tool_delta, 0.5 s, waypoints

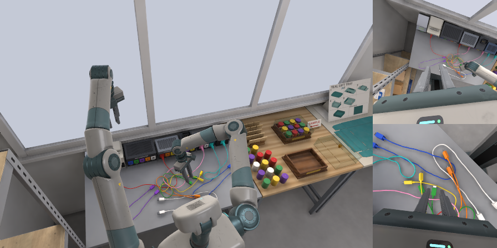R 60 1295 815, 28 94 -19, -57 0 -82, 32. L -306 776 773, 0 100 0, 73 0 68, 30. Base. Camera 1348, 2 71 71, 100 -3 0

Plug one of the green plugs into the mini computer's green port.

R487497534500500501500 L500500500 B500500500
